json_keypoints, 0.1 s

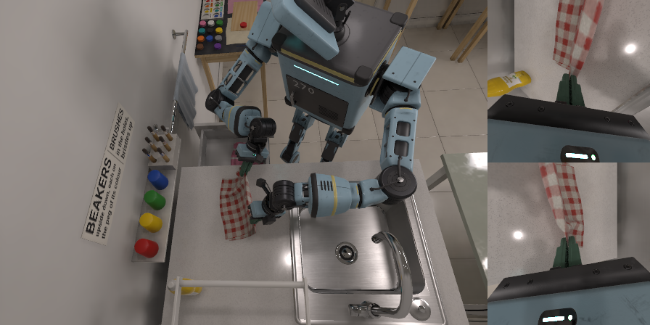R 485 -71 1015, 61 -6 -79, 63 -58 52, 3. L 613 73 1019, 40 -32 -86, -63 58 -51, 2. Base. Camera 770 278 1975, -30 -35 -89, -60 79 -11
{"right": {"points": [412.6, -63.6, 1110.2, 478.3, -64.2, 1009.2, 492.5, -77.3, 1021.0]}, "left": {"points": [564.5, 111.3, 1121.5, 605.6, 79.0, 1012.9, 619.5, 66.2, 1024.2]}, "base": [0.0, 0.0, 0.000]}

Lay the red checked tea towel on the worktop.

{"right": {"points": [403.6, -55.8, 1099.2, 470.4, -56.1, 998.8, 484.8, -69.7, 1011.1]}, "left": {"points": [557.7, 120.5, 1111.4, 598.3, 88.0, 1002.6, 612.7, 74.7, 1014.4]}, "base": [0.2, 0.1, 0.000]}
